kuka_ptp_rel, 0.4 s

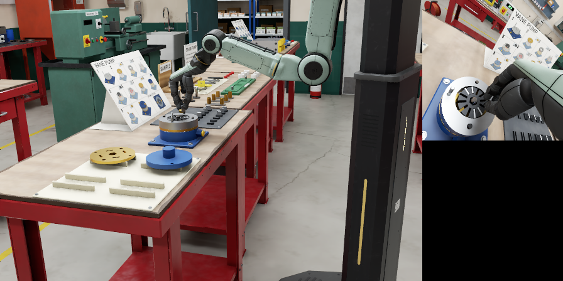R joints -19 -2 112 -11 -72 16, 552 136 120, 4 0 -100, 100 3 4, 0, tips 19 45 148, 31 63 150, 8 64 149, -13 51 67. Torso joints 813. Base. Camera -507 1352 490, 58 -76 -30, -80 -60 -2

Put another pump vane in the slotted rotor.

PTP_REL {A1 -0.07, A2 -0.14, A3 -0.77, A4 -0.10, A5 0.88, A6 0.25}
SET_thumb({thumb_x -0.7, thumb_y -1.6, thumb_z 0.3})
SET_index({index_x 0.1, index_y 1.4, index_z 0.1})
SET_middle({middle_x -0.5, middle_y 1.3, middle_z 1.3})
